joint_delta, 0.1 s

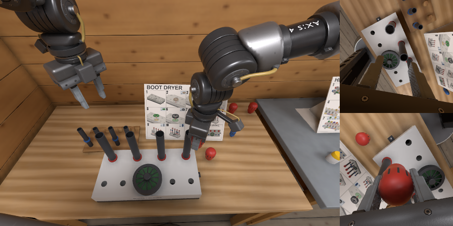R joints 115 6 -103 118 -69 18 126, 406 -39 289, -1 1 -100, -97 24 1, 46. L joints 144 38 -118 126 -73 37 54, 409 268 424, 0 1 -100, 87 -49 0, 44. Torso joints 819. Base. Camera 129 12 696, 68 10 -73, 14 -99 0

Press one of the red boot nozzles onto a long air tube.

R519433519401487547477490 L500501500500500500500500
